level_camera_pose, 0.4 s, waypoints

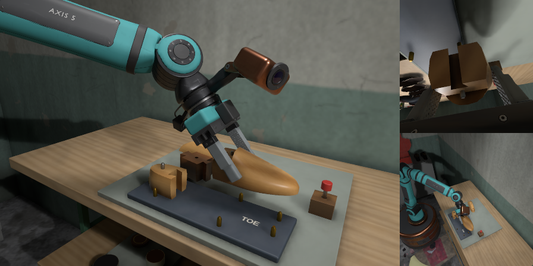R 83 219 452, 56 77 -31, 49 0 87, 73. Base. Camera 1156, 1 33 94, 100 -3 0
R521555363556577469549500587073 B500500500

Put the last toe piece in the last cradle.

R512558354554577466552501585063
